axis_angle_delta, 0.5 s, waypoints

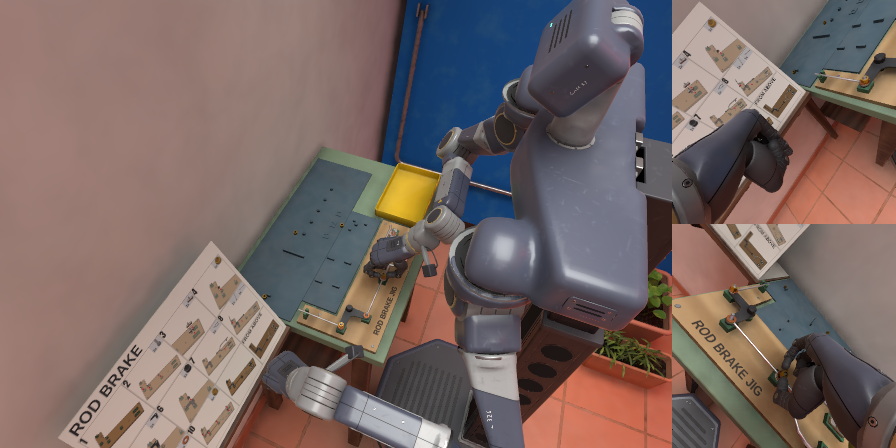R 288 -12 27, 4 0 -100, 96 29 4, 5, tips 17 32 106, 20 60 108, 7 44 69, -10 41 62, -22 41 56. L 362 338 66, -1 0 -100, -90 43 1, 0, tips 21 -44 80, 18 -47 124, 6 -44 74, -10 -40 66, -22 -39 60. Base. Camera 138 635 1005, 26 -59 -76, -92 -39 0

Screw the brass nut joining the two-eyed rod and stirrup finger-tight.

right position: 0.0 0.0 0.0; gripper: 0.0; thumb: -0.4 0.9 -0.1; index: 0.4 -1.0 -0.2; middle: 0.0 0.0 -0.1; ring: 0.0 0.0 0.0; little: 0.0 0.0 0.0
left position: 0.0 0.0 0.0; thumb: 0.0 0.0 0.0; index: 0.0 -0.1 0.0; middle: 0.0 0.0 0.0; ring: 0.0 0.0 0.0; little: 0.0 0.0 0.0
